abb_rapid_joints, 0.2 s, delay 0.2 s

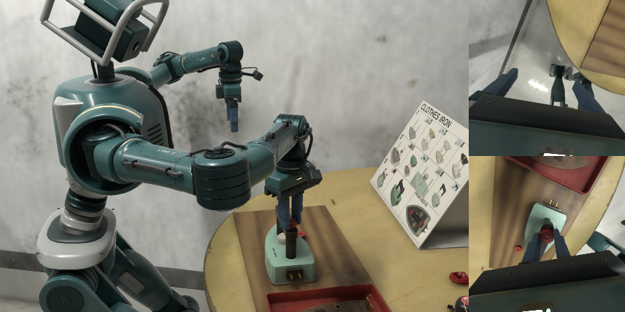R joints 98 53 -96 114 94 -88 116, 414 -209 928, 0 0 -100, -82 -57 0, 26. L joints 96 73 -76 126 -77 105 -125, 340 297 1008, 0 1 -100, 0 -100 -1, 110. Torso joints 343. Base. Camera 203 -1235 1467, 9 93 -35, 99 -10 -4
T_ROB_R: MoveAbsJ [97.5,52.6,-95.8,114.3,94.2,-88.3,116.4], vmax, fine, tool0;
T_ROB_R: g_MoveTo 25.8;
T_ROB_L: MoveAbsJ [96.4,73.0,-76.3,125.6,-76.7,105.2,-125.5], vmax, fine, tool0;
T_ROB_L: g_MoveTo 110.0;
Set_torso [343.3];
Set_base [0.0,0.0,0.0];

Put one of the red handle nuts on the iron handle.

T_ROB_R: MoveAbsJ [97.1,52.6,-95.5,114.3,94.0,-88.3,133.4], vmax, fine, tool0;
T_ROB_R: g_MoveTo 0.0;
T_ROB_L: MoveAbsJ [96.4,73.0,-76.3,125.6,-76.7,105.3,-125.5], vmax, fine, tool0;
Set_base [-0.2,0.1,0.0];
